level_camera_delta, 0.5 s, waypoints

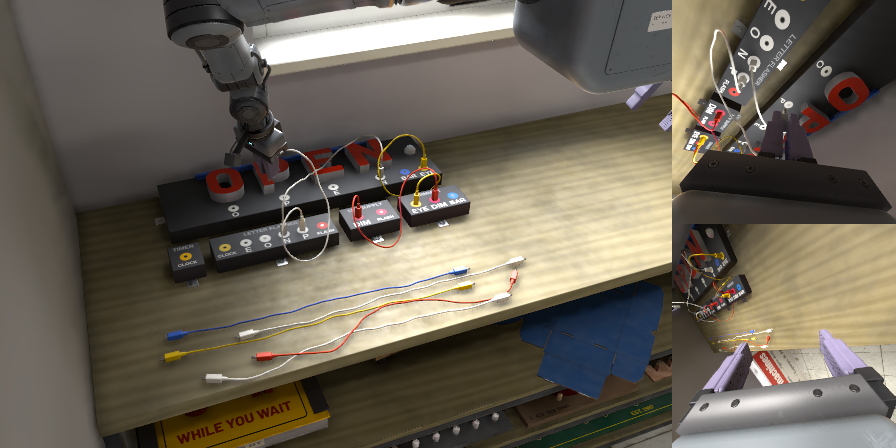R 636 658 1193, -53 85 -5, 84 53 12, 94. L -142 761 1152, 9 94 33, -77 -14 62, 11. Base. Camera 897, 0 62 79, 100 0 0

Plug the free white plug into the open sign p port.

R500500500 L511563565523488468489 B500500500
